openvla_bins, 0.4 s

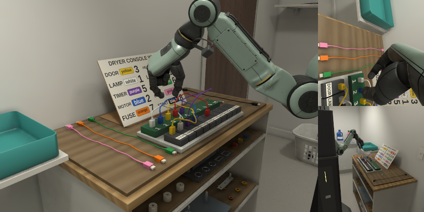R 28 -42 797, 15 72 68, -99 14 7, 11, tips 20 35 148, 21 78 150, 8 53 89, -13 49 80. Base. Camera 1267, 0 -95 -32

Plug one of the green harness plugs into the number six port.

112 156 127 106 81 53 24 128 128 128 128 128 128 128 128 128 128 128 128 128 128 128
